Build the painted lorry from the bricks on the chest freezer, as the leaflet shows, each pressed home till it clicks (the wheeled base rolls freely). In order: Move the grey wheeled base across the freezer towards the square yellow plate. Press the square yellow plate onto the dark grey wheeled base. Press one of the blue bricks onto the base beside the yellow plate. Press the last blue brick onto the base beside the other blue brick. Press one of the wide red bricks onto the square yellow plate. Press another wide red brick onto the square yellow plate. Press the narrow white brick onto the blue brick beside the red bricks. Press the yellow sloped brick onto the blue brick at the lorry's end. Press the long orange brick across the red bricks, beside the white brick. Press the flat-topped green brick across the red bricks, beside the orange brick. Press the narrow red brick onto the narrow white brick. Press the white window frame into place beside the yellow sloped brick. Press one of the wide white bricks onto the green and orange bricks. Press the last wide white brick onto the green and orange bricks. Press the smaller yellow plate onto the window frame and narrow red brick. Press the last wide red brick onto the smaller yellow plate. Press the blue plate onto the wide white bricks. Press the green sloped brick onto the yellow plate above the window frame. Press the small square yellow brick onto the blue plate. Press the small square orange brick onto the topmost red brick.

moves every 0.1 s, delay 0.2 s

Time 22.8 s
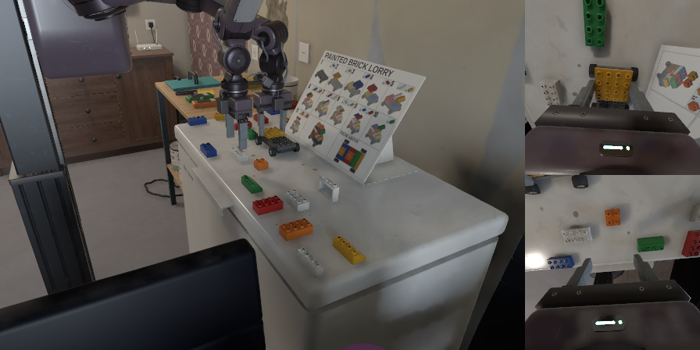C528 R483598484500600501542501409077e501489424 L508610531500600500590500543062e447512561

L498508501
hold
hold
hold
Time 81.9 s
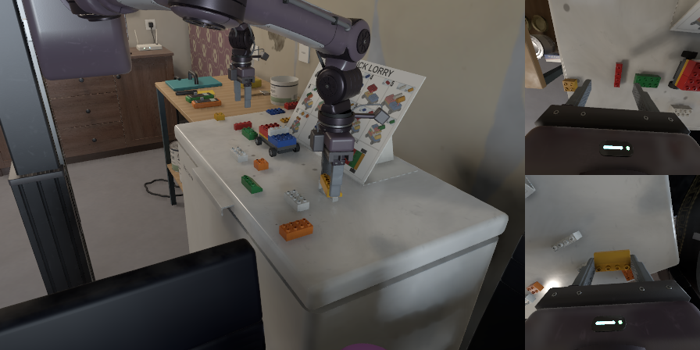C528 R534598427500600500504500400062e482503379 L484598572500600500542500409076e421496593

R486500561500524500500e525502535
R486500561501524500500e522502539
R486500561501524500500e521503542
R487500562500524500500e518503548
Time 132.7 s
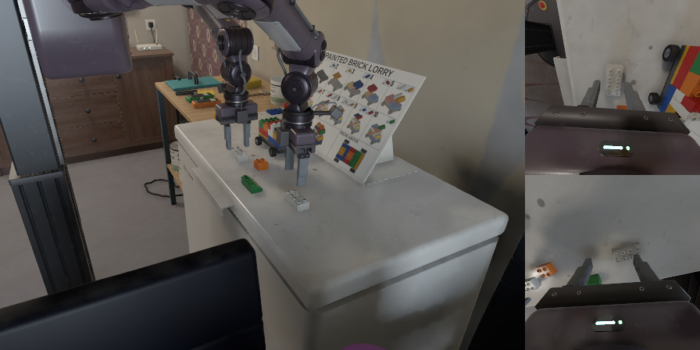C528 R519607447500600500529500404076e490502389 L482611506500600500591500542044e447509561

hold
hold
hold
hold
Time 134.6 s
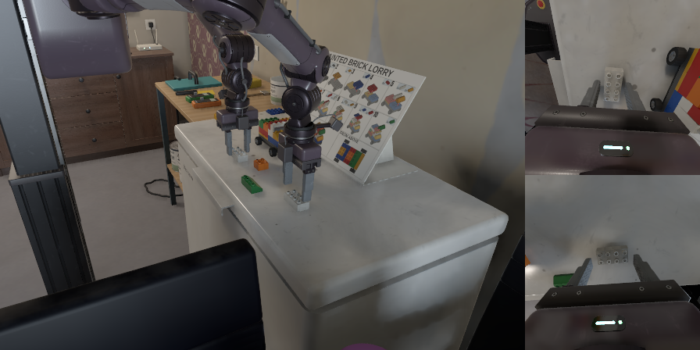C528 R520611441500600500542501409076e488504386 L483616507499600500590500543044e447512560

hold
hold
hold
hold
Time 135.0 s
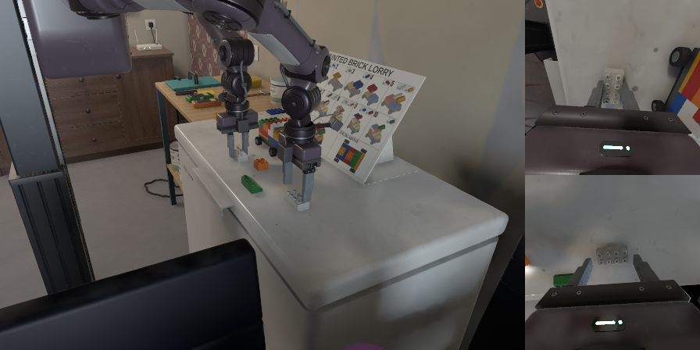C528 R519611441500600500542501409076e488504386 L483618507500600500590500543030e447513560

L498501501
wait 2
L499501500
L499500500
L499497500
L499490501
L498476505
L499463510e495473514
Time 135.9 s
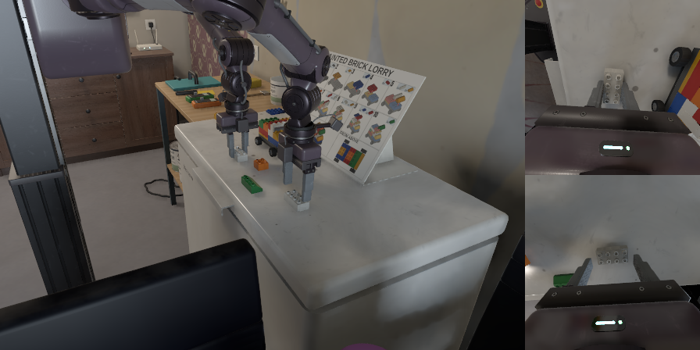C528 R520611441500600500542501409076e488504386 L483617507500600500590500543030e447512560

L507455519e494468515
L517454527e493468513
L535463536e495475507
L550476543e501483495
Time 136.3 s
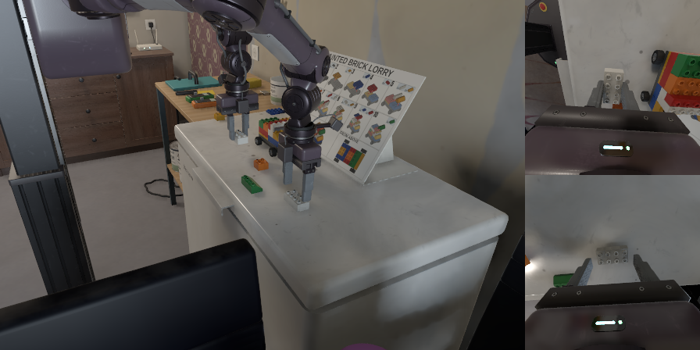C528 R519611441500600501542501409076e488503386 L484602511501600500590499543030e445503566

L553492540
L547504532500501500500
L529509520
L512508510
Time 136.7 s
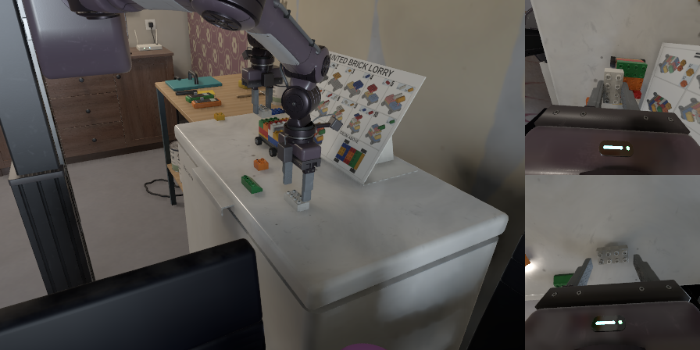C528 R520611441500600500542501409076e488504386 L503591528499600500590501543030e445496565

L502508503
L498508501
L498507500
L499506500
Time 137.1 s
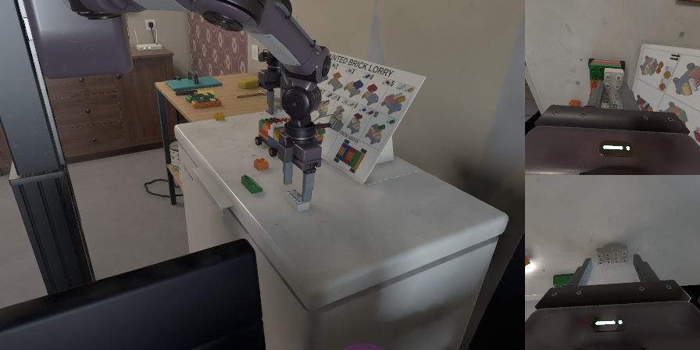C528 R519611441500600501542501409076e488504386 L512594534499600500591501542030e447499560

L499504499
L499503499
hold
hold
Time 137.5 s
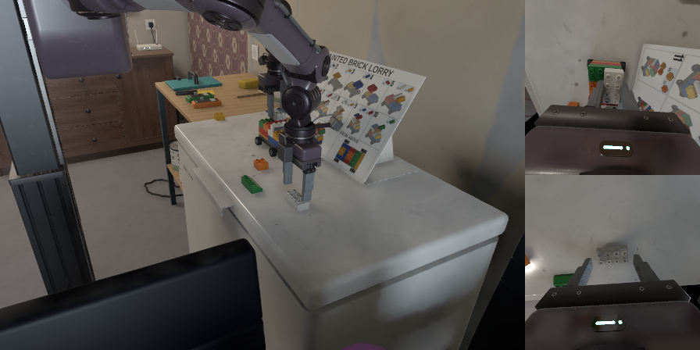C528 R520611441500600500542501409076e488504386 L512596533499600500591501542030e448500560

L498500500
hold
hold
hold
hold
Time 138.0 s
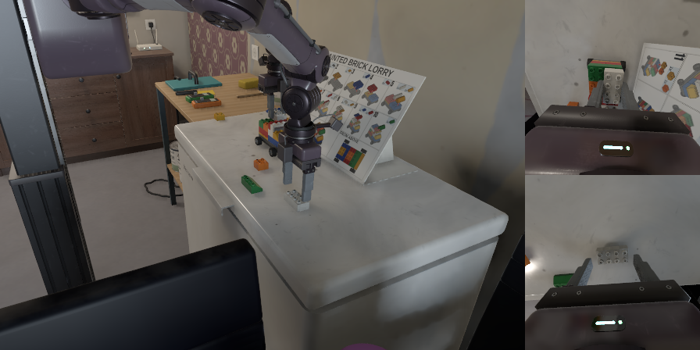C528 R519611441500600500542501409076e488504386 L512597533499600500591500542030e448501559

hold
hold
L498501500500499500500
L498502500
hold
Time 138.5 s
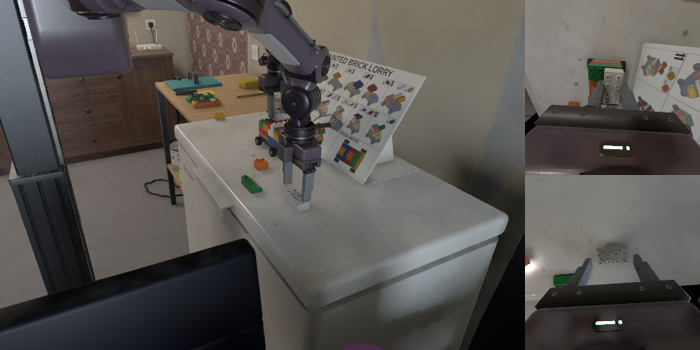C528 R520611441500600500542501409076e488504386 L512597533499600500590501543030e448500559

L498502501
L498502501
L498502501
L498502500
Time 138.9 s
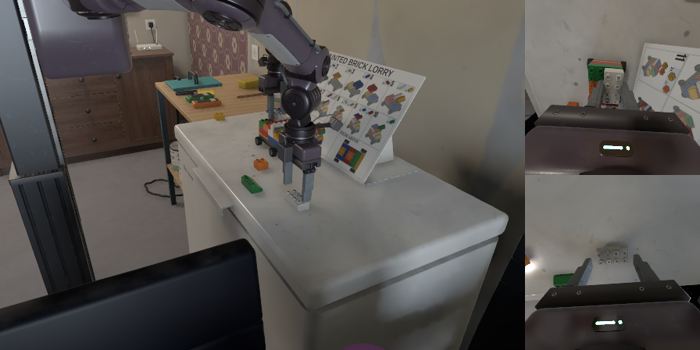C528 R520611441500600500542501409076e488504386 L512597533499600500590501543030e448501559

L498503500
L498505500
L498507500
L498509501
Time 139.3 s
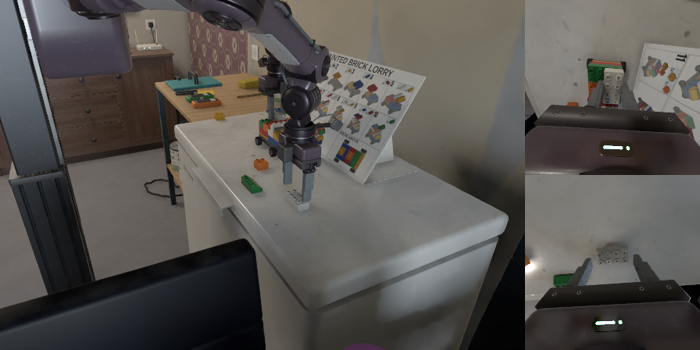C528 R519611441500600501542501409076e488504386 L512598533500600500590500543030e448501559

R500501501 L498511501
L498512501
L498513501
L498512501
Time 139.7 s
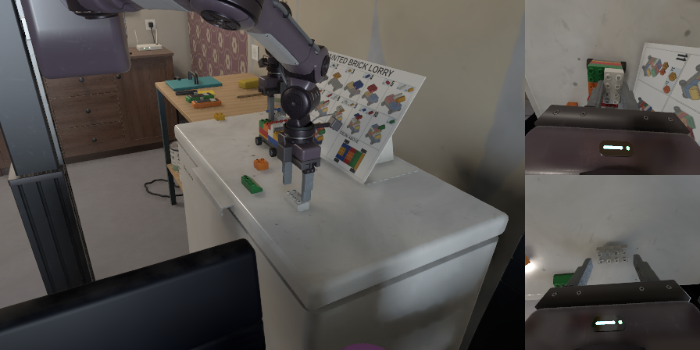C528 R519611441500600501542501409076e488504386 L512598533500600500590500543030e448502559

L497513502
hold
hold
hold
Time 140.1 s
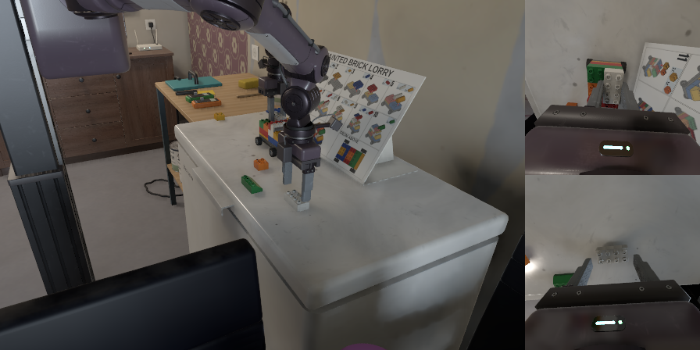C528 R519611441500600501542501409076e488504386 L512599533500600500590500543030e448502558

hold
hold
hold
R500503501499499500500 L498507501
R500505501 L498503501500500500500
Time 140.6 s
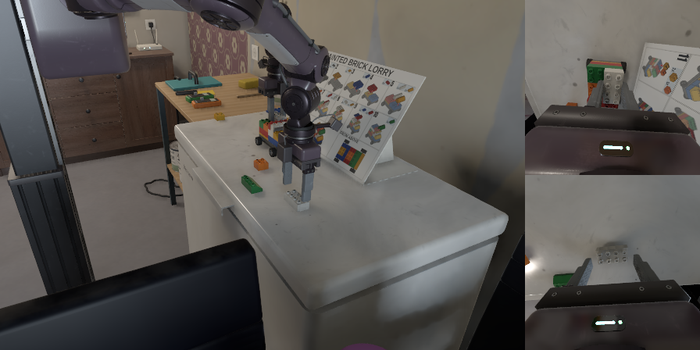C528 R519611441500600501542501409076e488504386 L512599533500600500590500543030e448502558

R500508501 L498502501
R499508501500499499500 L498501501
R498507500
R498506500500500499476 L498501501500500500513
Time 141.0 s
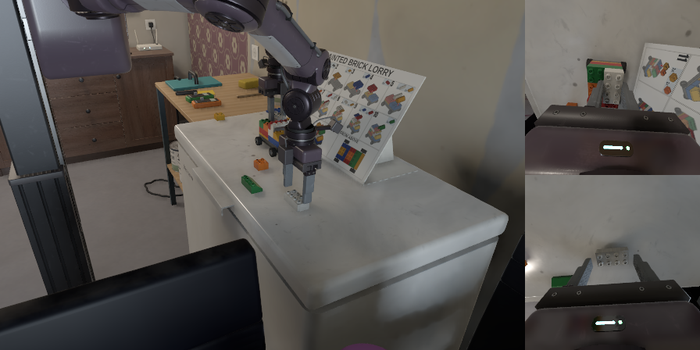C528 R520613441500600500543500410076e489504387 L512598533499600500590501543030e448502559

R498505500
R498503500500500500500
hold
hold
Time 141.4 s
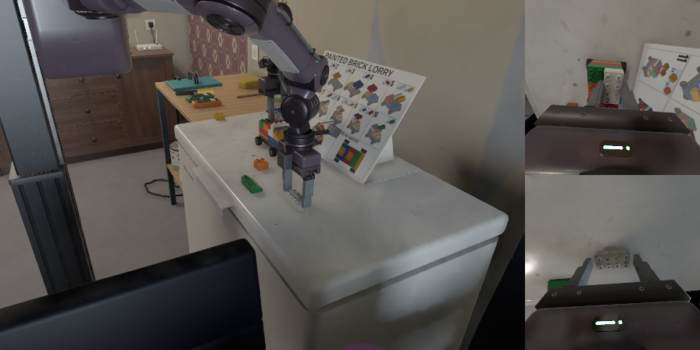C528 R520615441501600500543499410076e489505388 L512598533499600500590501543030e448502559

L498500500
L498500500
hold
hold
R499496502 L498497500
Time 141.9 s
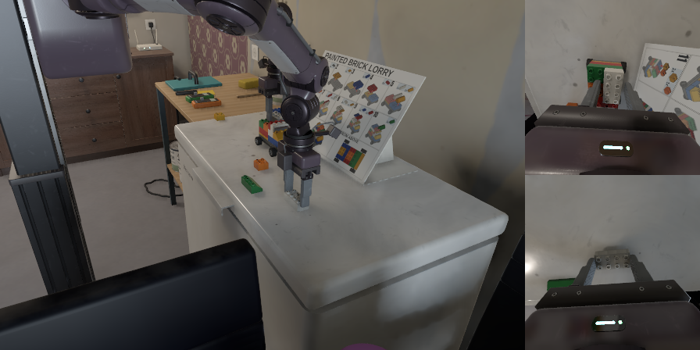C528 R520616441501600500544500410062e489505388 L512598533499600500590501543043e448502559

R498489505 L497492501
R496478514 L493482503
R494470526 L486475507
R492467543e516486525 L474476513e485478526
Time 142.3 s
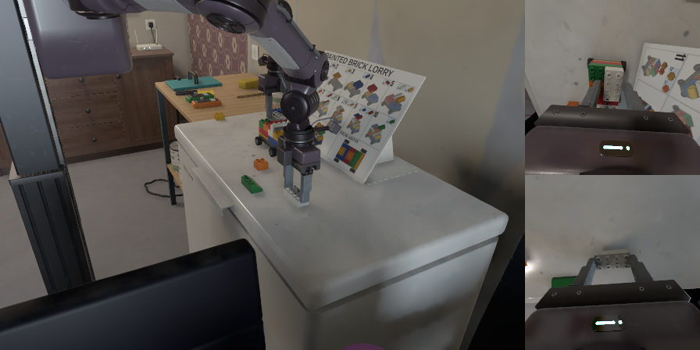C528 R519612442500600500543500410062e489504387 L512596533499600500590501543043e448501560

R489469556 L463482519
R488473564 L453491524
R487476567 L446498527
R487477567e517488557 L444504527
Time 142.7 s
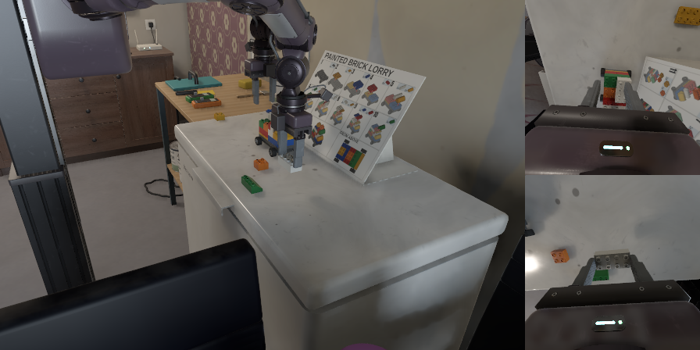C528 R516598462501600500544499410062e494500396 L499586539500600500590500543043e440493572

R487478566e511478562 L443509526
R488482566501501500500e506482563 L444516525
R488488566e499484566 L447521524
R488496566e494490566 L457523520
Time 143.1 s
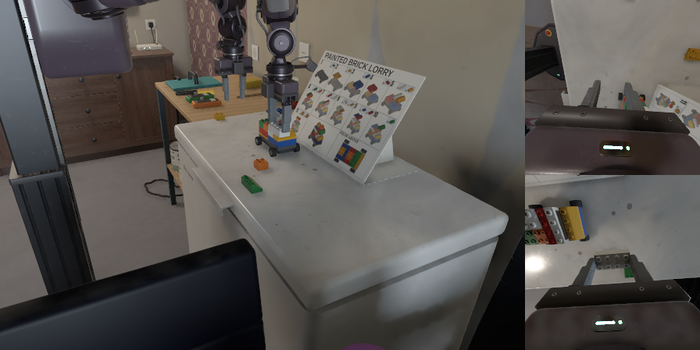C528 R511588492501600499543499410062e501494421 L475588551500600500590500543043e423492591

R489501563e490500563 L467521515
R490507553 L480514508
R492510540 L491508503
R495510523501500500500 L497503500
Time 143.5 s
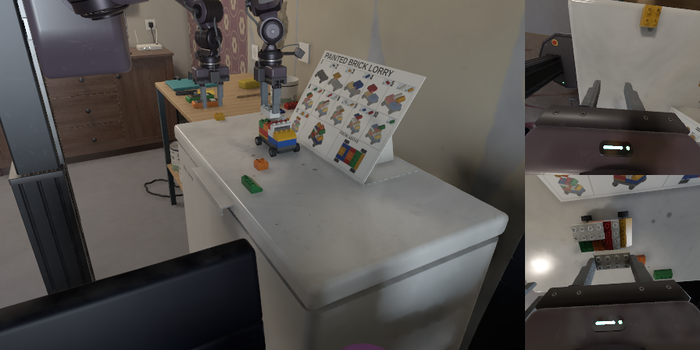C528 R505586521500600499543499410062e499490449 L458597559500600500590500543043e408496600

R498508510
R499509502
R499510499
R500509498 L499501499
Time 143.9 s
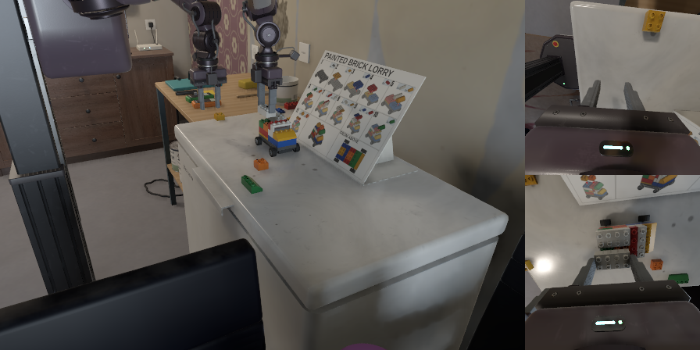C528 R504590530500600500542500409062e495494461 L457598560500600500590501543043e406497601

R500508499
R501506498
R502504497
hold
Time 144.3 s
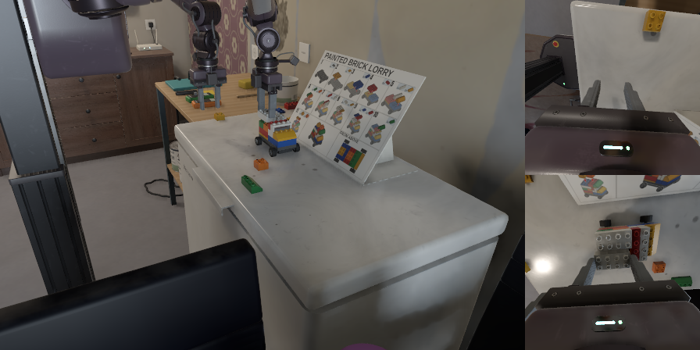C528 R504594530500600500543500410062e495496462 L457598560499600500590501543043e406497601

hold
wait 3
L500500498
R500501497 L500500497
hold
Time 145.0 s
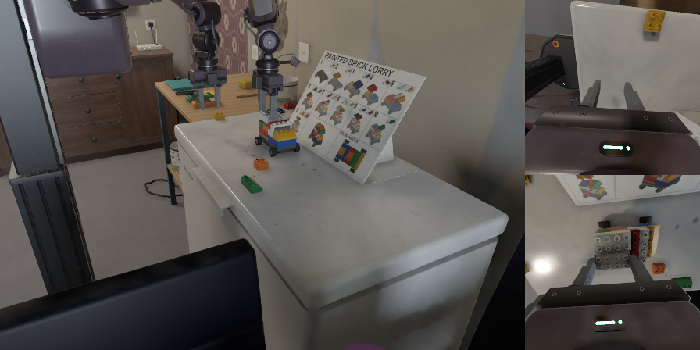C528 R504594530500600500543500409062e495497462 L457598560499600500590501543043e406497601

hold
R499500498
hold
hold
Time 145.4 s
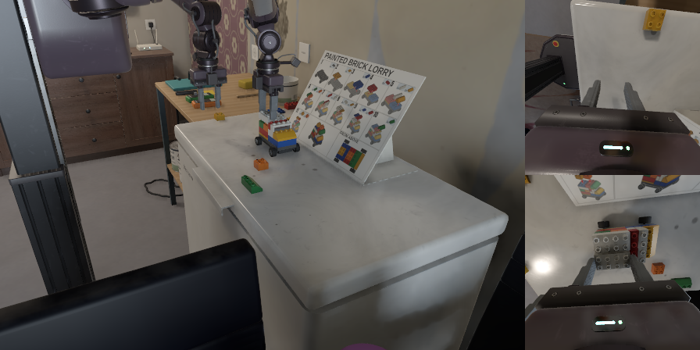C528 R504595530500600500543500410062e495497461 L457598559499600500590501543043e406497601

L500501499
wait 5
R500501498
R501502498
R500503498
hold
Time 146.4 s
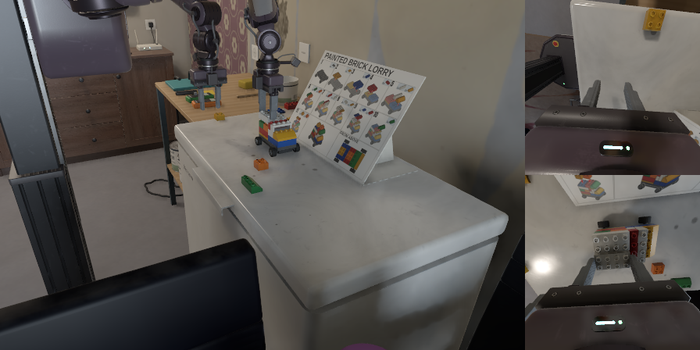C528 R505595529500600500543500410062e496497461 L457598559499600500590501543043e406497601

R499502499
R500502499
R500503498
R500504498
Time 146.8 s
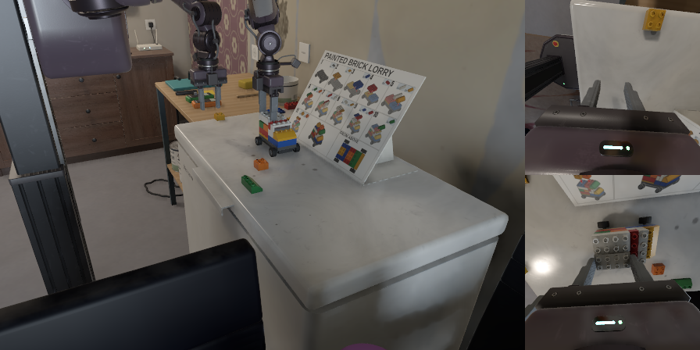C528 R505595530500600500543500409062e495497461 L457598559499600500590501543043e406497601

R500507498
R499509498
R500510498
hold
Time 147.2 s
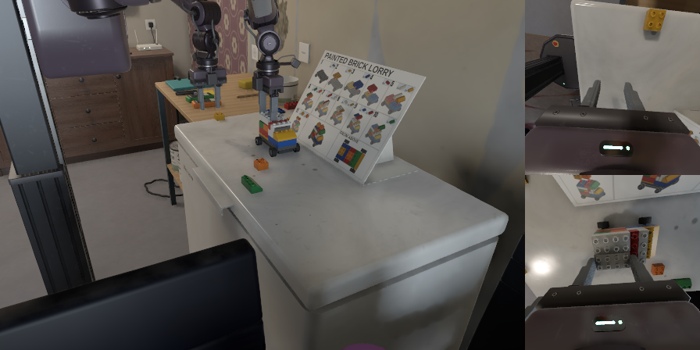C528 R505595530501600499543499410062e495497462 L457598559500600500590500543043e406497601

hold
hold
hold
R500506498
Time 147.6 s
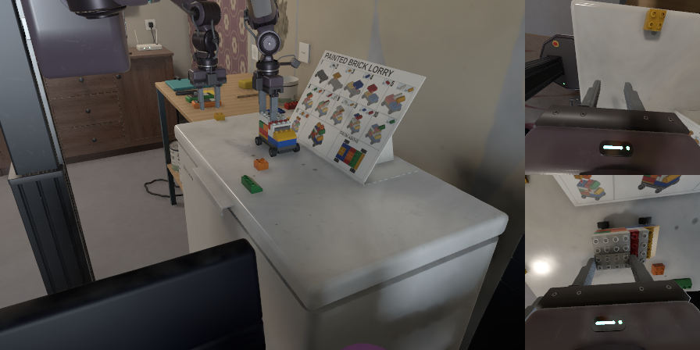C528 R505595530501600500543499410062e495498462 L457598559500600500590500543043e407497601

R500502498
R500500498
R500499498
R499499498
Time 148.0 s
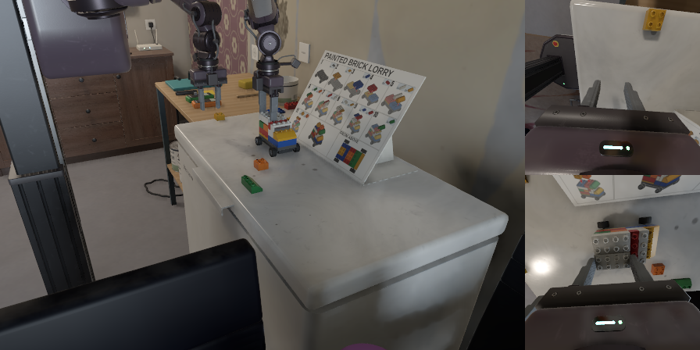C528 R505595530500600500543499410062e495498462 L457598559499600500590501543043e407497601

hold
hold
hold
hold
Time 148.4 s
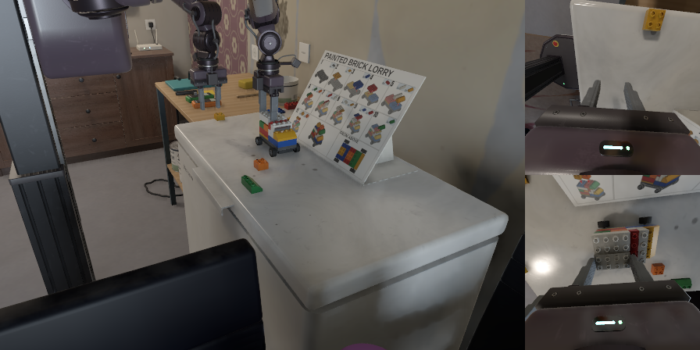C528 R505595529500600500543500409062e496497461 L457598559500600500590501543043e406497601

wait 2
R500500498
hold
R501501498
hold
R499502498
R499503498
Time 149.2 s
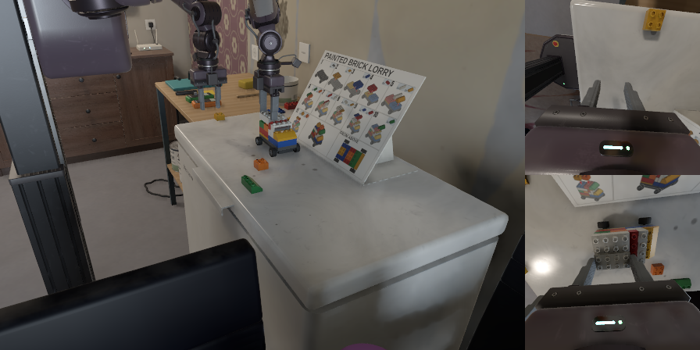C528 R505595529500600500543500410062e496497461 L457598559499600500590501543043e406497601

hold
R500503499
R500505499
R500508498
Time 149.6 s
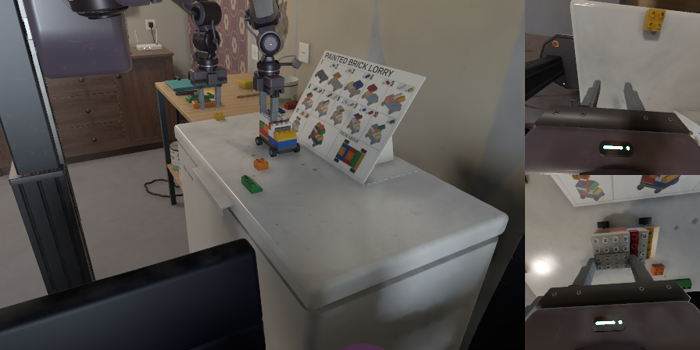C528 R505596529500600500543500409062e496498461 L457598559499600500590501543043e406497601

R500508498
hold
hold
hold
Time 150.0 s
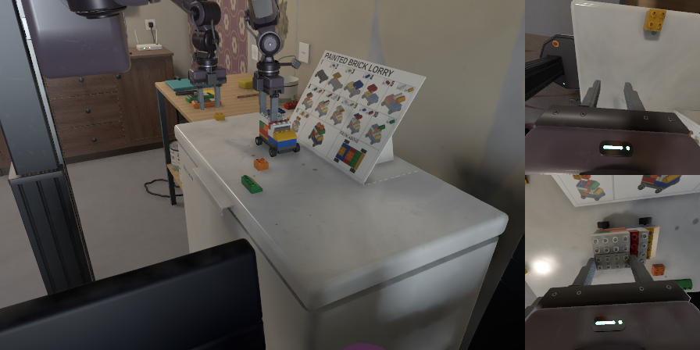C528 R505596529500600500543500410062e496498462 L457598559500600500590500543043e406497601

R500504498
R500501498500500500510
R500500498
hold
hold
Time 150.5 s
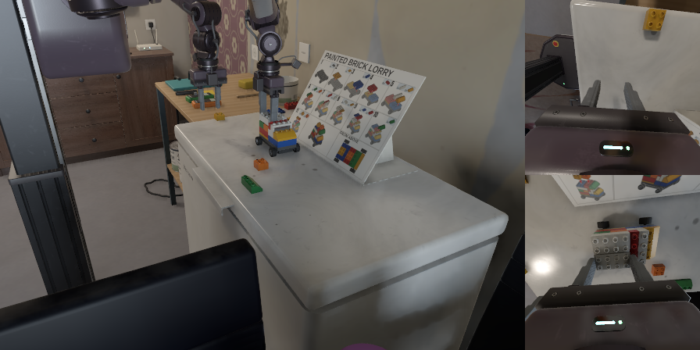C528 R505596529500600500543500410062e496498461 L457598559499600500590501543043e407497601

hold
hold
R499500498
R499497498
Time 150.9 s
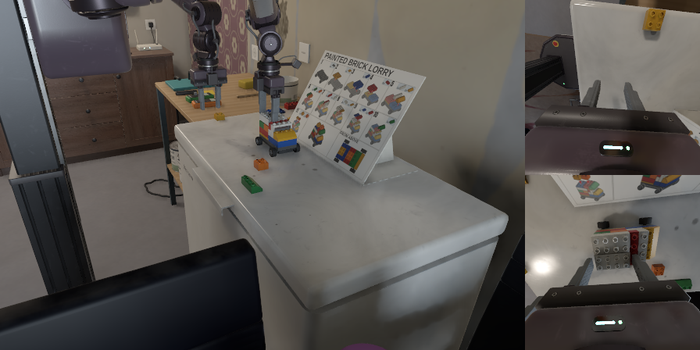C528 R505596529500600500543500409072e496498461 L457598559500600500590501543043e406497601

R500494499
R500493499
R499494499
R499497499
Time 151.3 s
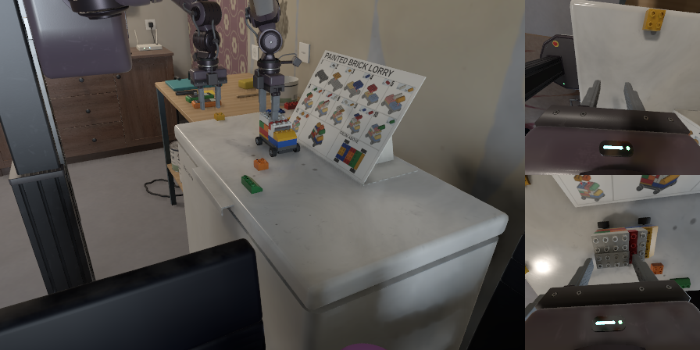C528 R505594529500600500543500409072e496497461 L457598559499600500590501543043e406497601

hold
R500501498500500500466
hold
hold
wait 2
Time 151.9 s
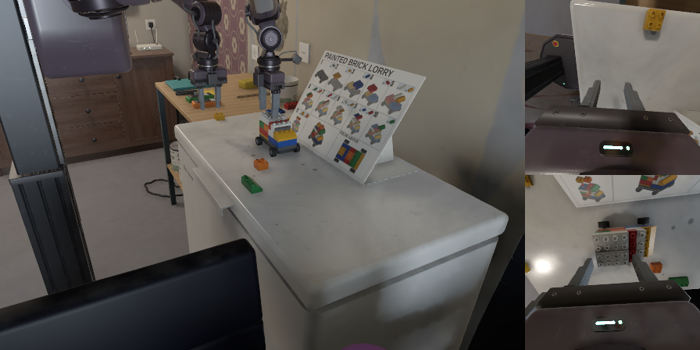C528 R505592529500600500543500410072e496496461 L457598559499600500590501543043e406497601

hold
hold
hold
hold
hold
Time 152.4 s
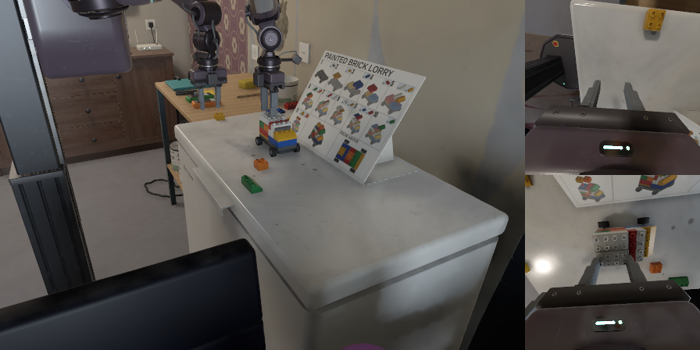C528 R505592529500600500543500410041e496496461 L457598559499600500590501543043e406497601

hold
R499502499
R499504499
R499506498
R499507498
R500509498
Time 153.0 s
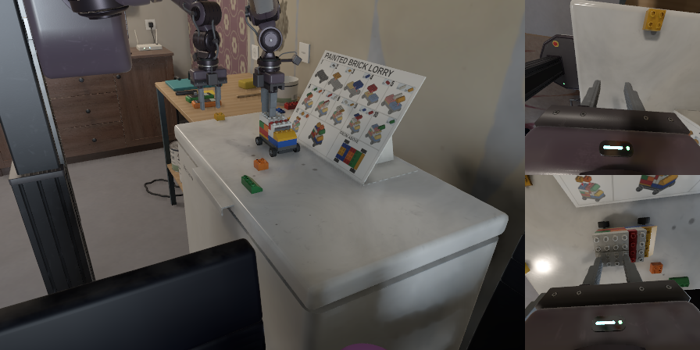C528 R505593529500600500543500409038e496496461 L457598559499600500590501543043e406497601

R500511498
R500513498
R500513498
R500514497
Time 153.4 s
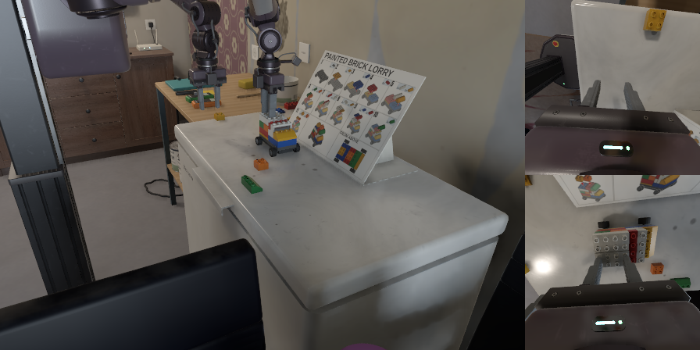C528 R505594529500600500543500410038e496497461 L457598559500600500590500543043e406497601

R500515497
hold
hold
hold
